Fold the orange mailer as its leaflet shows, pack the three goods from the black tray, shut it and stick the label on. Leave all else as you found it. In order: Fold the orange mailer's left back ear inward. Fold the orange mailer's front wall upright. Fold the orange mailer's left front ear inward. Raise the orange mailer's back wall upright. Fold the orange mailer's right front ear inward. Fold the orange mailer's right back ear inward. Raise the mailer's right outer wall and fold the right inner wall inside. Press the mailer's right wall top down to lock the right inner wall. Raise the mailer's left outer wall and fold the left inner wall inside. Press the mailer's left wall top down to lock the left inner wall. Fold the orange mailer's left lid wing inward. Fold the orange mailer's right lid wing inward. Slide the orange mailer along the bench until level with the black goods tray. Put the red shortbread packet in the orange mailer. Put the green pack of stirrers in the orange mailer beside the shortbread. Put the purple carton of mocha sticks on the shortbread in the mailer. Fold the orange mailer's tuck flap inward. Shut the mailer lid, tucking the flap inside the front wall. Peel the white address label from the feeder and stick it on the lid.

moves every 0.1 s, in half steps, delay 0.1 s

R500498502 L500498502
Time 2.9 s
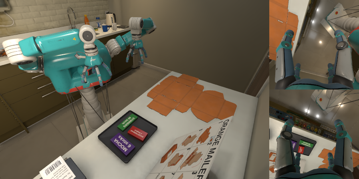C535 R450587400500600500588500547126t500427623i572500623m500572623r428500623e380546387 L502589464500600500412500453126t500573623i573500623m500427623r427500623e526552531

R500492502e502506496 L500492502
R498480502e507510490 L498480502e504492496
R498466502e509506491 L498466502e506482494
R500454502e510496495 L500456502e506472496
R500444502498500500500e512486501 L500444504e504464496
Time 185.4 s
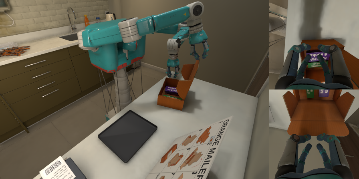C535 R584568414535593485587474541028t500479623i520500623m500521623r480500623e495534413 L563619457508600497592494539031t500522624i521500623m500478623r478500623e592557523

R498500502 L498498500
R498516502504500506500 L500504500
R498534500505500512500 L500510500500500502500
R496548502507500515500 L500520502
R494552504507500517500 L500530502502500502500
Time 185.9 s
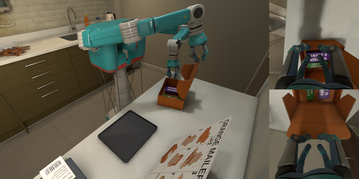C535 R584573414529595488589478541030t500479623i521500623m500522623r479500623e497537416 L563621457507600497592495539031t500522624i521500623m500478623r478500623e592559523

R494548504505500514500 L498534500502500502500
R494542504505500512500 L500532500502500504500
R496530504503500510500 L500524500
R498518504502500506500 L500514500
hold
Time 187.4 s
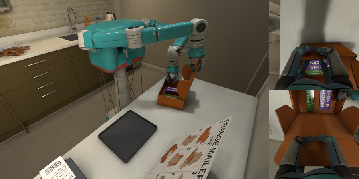C535 R582586415517598492591487540013t500488624i514500623m500515623r486500623e501543421 L563630457505600498592496539016t500513624i514500624m500484624r483500623e591564523

Rt500501500i495500500m500495500r506500500 Lt500486491i479500486m500522487r524500487
Rt500500499i495500500m500501500r506500500 Lt500481486i473500479m500528480r530500481
Ri494500500r500500499 Lt500482488i474500481r526500483
Rt500509496i492500495m500491495r510500494 Lt500483489i475500482m500526482
Rt500519490i478500484m500476485r524500483
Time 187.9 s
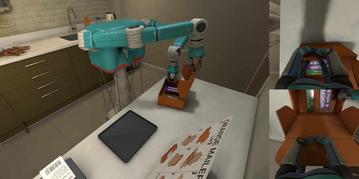C535 R582586415517598493591487540010t500489623i509500624m500513623r489500624e501543421 L563630457505600498592496539011t500510622i510500622m500486622r486500622e591564523

Rt500525482i467500470m500466473r535500470
Rt500525480i465500467m500466470r536500467
Rt500524481i466500468m500467472r535500469
Rr534500469 Lt500481487i472500479m500529479r529500480
Rm500468473 Lt500479485i470500475m500532475r532500477
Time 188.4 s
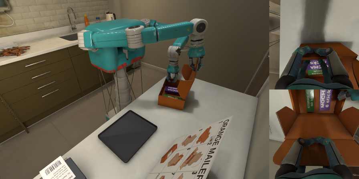C535 R582586415517598493591487540001t500494622i508500623m500508622r492500623e501543421 L563630457505600498592496539011t500510622i510500622m500486622r486500622e591564523

L498500502t500484489i475500482m499526482r526500483
R500496500498500498500 L498502502
R500496500495502488500e477494458 L498502502m499526482r525499484
R498496498490502475500 Lt500481487i472499478m499529478r529499480
R494498498486500469500i467500470 Lt500479485i470499475m499532475r531499477
R496498500485500465500 Lt500477483i467499471m499534471r534499473
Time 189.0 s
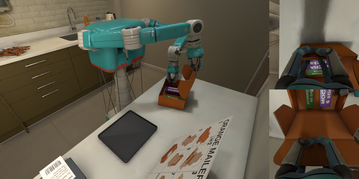C535 R582586415530594487588477541001t500494622i508500623m500508622r492500623e495542410 L563630456505600498592496539011t500510622i510500622m500486622r486500622e591564523

R498498500485500463500 Lm499534471
R498500498485502463500 Li467499471r534499473
R498502498485502463500 Li467499471m499534471r534499473
R498502498485500463500
R500502498483500463500e474510472
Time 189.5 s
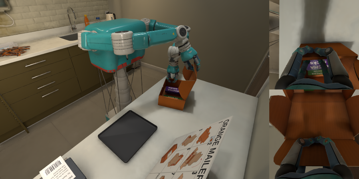C535 R583587415559577476577455545001t500494622i508500623m500508622r492500623e486544397 L563630456505600497592497539010t500510622i510500622m500486622r486500622e591564523

R500504498483502461500
R500504496485502461500i467500469m501468472
R500504496485500463500
R502506496485502463500
R502506496483502463500
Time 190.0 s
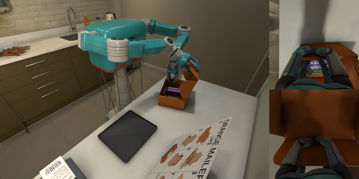C535 R583589415580550467559439552001t500494622i508500623m500508622r492500623e481551392 L563630456505600497592497539010t500510622i510500622m500486622r486500622e591564523

R502506496483502463500t501524481i466500469m501468472
R504506494485502463500t501524481m501468472e496548498
R504508494485502463500t501524481m501468472
R504508494485502463500t501524481m502468472 Li467499472m499534471r534499474
R504508494485502463500t501524481m502468472 Li467499472m499534471r534499474
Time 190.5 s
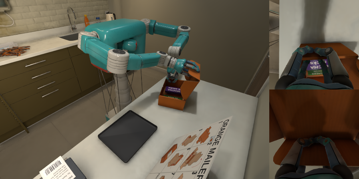C535 R585591414591516463537430561001t500494622i508500623m500508622r492500623e480565392 L563630456505600497592497539010t500510622i510500622m500486622r486500622e591564523

R504508494483502463500t501524481m502468472 Li467499472m499534471r534499474
R504508494485502463500t501524481m502468472 Li467499472m499534471r534499474
R504508494485502463500t501524481m502468472e506548523 Li467499472m499534471r534499474
R504506494488502471500t501524481m502468472 Li467499472m499534471r534499474
R502502496493502485500t501524481i468500471m502468472 Li467499471m499534470r534499473
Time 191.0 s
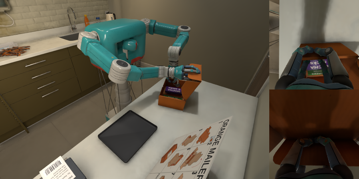C535 R586593414591482463515431571001t500494622i508500622m500508622r492500623e481577396 L563630456505600497592497539010t500510622i510500622m500486622r486500622e591564523

R500498496498502494500t501524481m502468471 Li467499471m499534470r534499473
R498498496t501524481m502467471 Li467499472m499534471r534499474
Rt501524481m502467471 Li467499472m499534471r534499474
Rt501524481i468500472m502468472 Li467499472m499534471r534498474
Rt501524481m502468471 Li467498471m499535470r534498474
R494494498502500504500t500513492i482500488m501481488r520500487 Li467498471m499535470r534498474
R486488501507500515500t500500499i499500500m500499500r501500500 Li467498471m499535470r534498474
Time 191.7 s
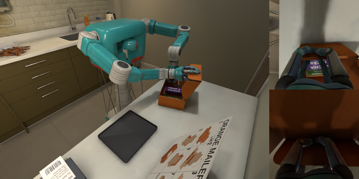C535 R586593414591481463515431571001t500494622i508500622m500508622r492500623e481577396 L563630456505600497592497539010t500510622i510500622m500486622r486500622e591564523

R480482504510502523500t500498500i501500500m500501500r499500500 Lt499478484i467498471m499535470r534498474
R473478508512502527500t500498500i503500500m500502500r498500500 Li467498471m499535470r534498474
R471478510514502531500t500497500i503500499m500502499r497500499e490450477 Li467498471m499535470r534498474
R471478510514500533500t500492500i508500499m500507499r492500499e493442481 Li467498471m498535470r533498474
R473478510514500533500t500481500i518500500m500518500r482500499 Li467498471m498535470r533498474
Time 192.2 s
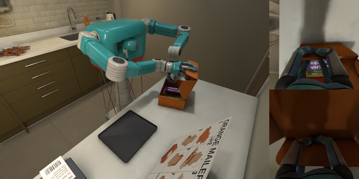C535 R580589416592508462533430563009t500490622i512500622m500512622r488500623e478566390 L563630456505600498592497539010t500510622i510500622m500486622r486500622e591564523

R475480510514500531500t500471499i525500500m500524501r474500499 Li467498471m498535470r533498474
R481486511510500525500t500472500i527500501m500527501r473500500 Li467498471m498535470r533498474
Rt500484500m500518500r482500500 Lt499478484i467498471m498535470r533498474
R498496502t500494501m500510500 Lt499478484i467498471m498535470r533498474
Ri504500500 Lt499478484i467498471m498535470r533498474
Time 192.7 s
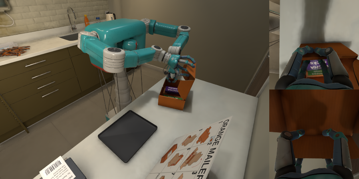C535 R576587418588530463547433558071t500457623i542500623m500541623r458500623e477558389 L563630457505600498592497539010t500510622i510500622m500486622r486500622e591564523

Lt499478484i467498471m498535469r533498474
R488486505504500506500 L500498502t500488493i481499488m499520487r519499489
R467468514509500519500 L500496502t500501500i499500500m500501500r501500500
R450452522510500527500 L498494502t500501500i501500500m500499500r499500500
R440444528512500533500 L498494502t500502500i503500500m500497500r497500500
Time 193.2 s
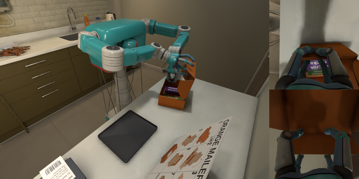C535 R571583419585539465553435555074t500456623i544500623m500543623r457500623e475551387 L563630457505600498592496539014t500512623i512500623m500485623r485500623e591564523

R452446523514500533500e486426499 L498478502t500503499i503500499m500497499r497500499
R475450512514500531500e495436508 L498450500t500509500i510500500m500492500r492500500
R500458504512500529500 L509436517496500502500t500513500i514500500m500488500r488500500
R518468499512500529500 L524446548490500505500t500510501i511500501m500492501r492500501
R532474498512500529500 L541468575485502509500i505500500m500497500r497500500
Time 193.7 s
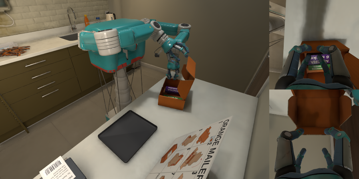C535 R564571422570565471570447548074t500456623i544500623m500543623r456500623e475537390 L564621459504600496592498539035t500523623i523500623m500475623r475500623e594558530

R538480497512500527500 L548490588483502509500
R541490493512500527500 L556506580485500509500r501500500e519496622
R541494491510500527500 L567514563485500509500e508498611
R541496491510500525500 L579520538485502509500e501506588
R541498493510500523500 L589522511485500507500e498512554
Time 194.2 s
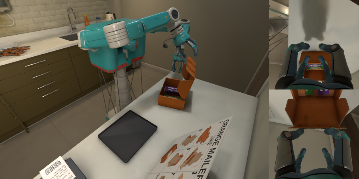C535 R574568421550584479582462543074t500456623i544500623m500543623r456500623e486534400 L580621478496598481592511538039t500526623i525500623m500474623r474500623e599558560

R533500492509500519500 L592522483485500507500
R521498494505500512500 L587520464483500507500
R510500497504500506500 L574524447483502509500
R502498500500500502500 L559522430485502507500
R498498500 L538522417485500507500
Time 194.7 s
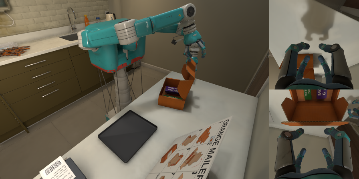C535 R581569420539591484586471541074t500456623i544500623m500543623r456500623e492534408 L603627469488594467591524534039t500526623i525500623m500474623r474500623e598566556

L515518409483500507500
L497516408483500507500
L483514406485500507500
L475512408485500507500
L468512413486500505500
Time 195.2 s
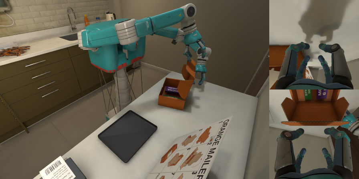C535 R581569420539591484586471542074t500456623i544500623m500543623r456500623e492534408 L604633444481587454589535530039t500526623i525500623m500474623r474500623e594575535

L469508430486500505500
L476502452490500503500
L486500475
L495498492498500500500
hold
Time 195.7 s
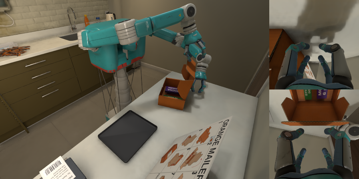C535 R581569420539591484586471542074t500456623i544500623m500543623r456500623e492534408 L598635429478582447588540527039t500526623i525500623m500474623r474500623e590578526

hold
R504512500 L491496483500498500500t500504500i505500500m500496500r495500500
R510526499500498500500 L484496467t500513500i513500500m500487500r487500500
R510534499 L481494458500498500500t500520500i521500500m500479500r479500500
R506532500500498500500 L485496465t500524500i526500500m500475500r475500500
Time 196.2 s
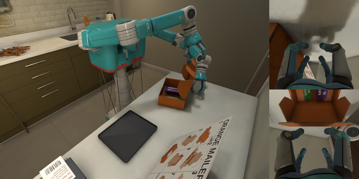C535 R582573419539591484586471542074t500456623i544500623m500543623r456500623e493537408 L596635424478582447587541527054t500534623i533500623m500467623r467500623e587578521

R487524509502498502500 L488494479t500522500i523500500m500477500r477500500
R467518516504500506500 L492496493
R454514519503500508500 L496496502
R456516519503500508500 L494498504
R461522517503500508500e485504481 L494498506500498500500
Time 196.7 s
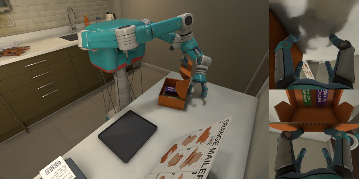C535 R576580422535593486587474542073t500457623i544500623m500543623r456500623e490540403 L594634421479582447587541528105t500560624i559500623m500441623r441500623e586578518

R465526515503500510500 L494498506
R465528515503500510500 L492498505
R467530514505500510500t500499500 L492498503
R469534512505500512500
R471538512505500512500
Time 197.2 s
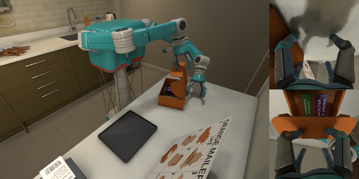C535 R566588426526596490589481541074t500457623i543500623m500543623r456500623e488543400 L592634421479582447587541529106t500560623i559500623m500441623r441500623e586578520

R473540512505500512500
R475542510503500512500
R479550508503500512500i502500501
R485558507503500510500
R490554505498500500500
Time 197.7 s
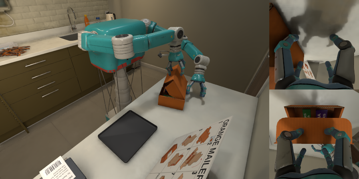C535 R559600429514599494591489541074t500456623i545500623m500543623r456500623e488550399 L592634421479582447587541529106t500560623i559500623m500441623r441500623e586578520

R488546505493500485500e485518483
R484540505490500473500t500501500i498500500
R481538507486500467500
R479538506485500463500i497500500 Li501500500
R479534508485500461500t500502500r500500501
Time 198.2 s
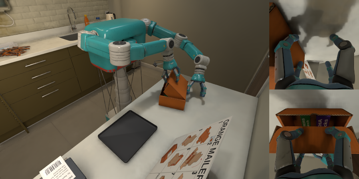C535 R555612430532594487587476542076t500455623i546500623m500544623r456500623e481555392 L592634421479582447587541529106t500560623i559500623m500441623r441500623e586578519

R479534508483500459500m500499500
R481532509485500461500i497500500
R490518505492500475500
R496504502497500490500i496500500m500498500 Li502500499
Rr502500500
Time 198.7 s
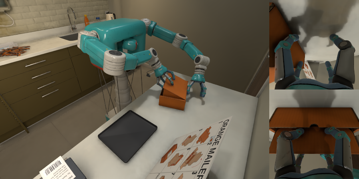C535 R552619432557579477578457546076t500456623i545500623m500545623r455500624e477562389 L592634421479582447587541528106t500560623i559500623m500441623r441500623e586578519

Rm500497500
R500496502500500502500i496500499
R496492504503500512500
R490488505508498523500i495500499r503500499 Li503500500
R483490509514498533500m500497499
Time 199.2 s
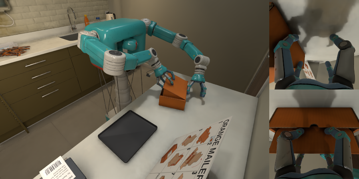C535 R551618432553582479580460545075t500456623i544500623m500545623r455500624e477560389 L592634421479582447587541528106t500560623i559500623m500441623r441500623e586578519

R481496509515500537500
R483504509515500539500i500500501m500496499 Li499500500
R485508507515500539500t500499500i503500501r502500500
R490510505513500537500m500497500
R492510503513500535500i502500500
